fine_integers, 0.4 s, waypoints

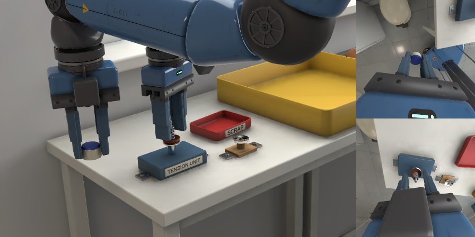R 571 -40 77, 0 0 -100, 0 -100 0, 40. L 563 182 129, 0 0 -100, -67 -74 0, 28. Base. Camera 0 780 472, 52 -78 -35, -84 -54 -5
57054,-4010,7673,31410,1,-52,3996,56260,18234,12947,29299,-11331,-22,2844,0,0,0

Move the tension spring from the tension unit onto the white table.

56979,-3979,7642,31410,3,-55,90,56268,18229,12953,29307,-11359,-22,0,-13,2,1
